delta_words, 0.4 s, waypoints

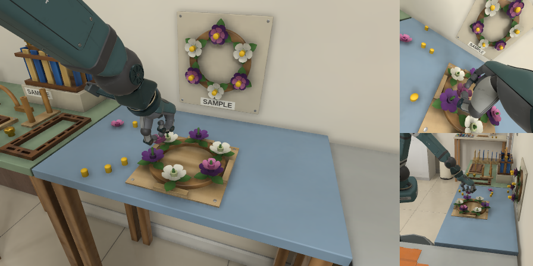R -92 327 495, -8 99 6, 55 0 83, 4, tips 18 33 106, 18 59 108, 6 45 65. Base. Camera 407, 1 52 85, 100 -2 0

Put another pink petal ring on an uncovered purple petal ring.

R left 2 away 1 tipaway 0 close 3t500502499i500497498m500500500 B500500500
